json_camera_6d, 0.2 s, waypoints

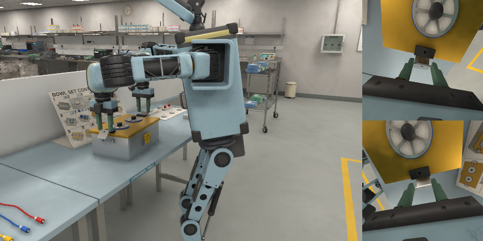R -202 -56 1452, -1 96 29, -93 -11 35, 44. L -324 32 1150, -1 96 28, 93 11 -35, 44. Base. Camera 510, 1 -96 -28
{"right": {"position": [-0.202, -0.056, 1.452], "rotation": [-0.366, 0.265, -0.892, -0.931, -0.111, 0.348], "gripper": 0.044}, "left": {"position": [-0.324, 0.032, 1.150], "rotation": [0.365, -0.259, 0.894, 0.931, 0.107, -0.349], "gripper": 0.044}, "base": [0.000, 0.000, 0.000]}

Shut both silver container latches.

{"right": {"position": [-0.212, -0.047, 1.428], "rotation": [-0.366, 0.260, -0.893, -0.931, -0.108, 0.350], "gripper": 0.041}, "left": {"position": [-0.314, 0.027, 1.176], "rotation": [0.367, -0.266, 0.891, 0.930, 0.112, -0.350], "gripper": 0.041}, "base": [0.000, 0.000, 0.000]}
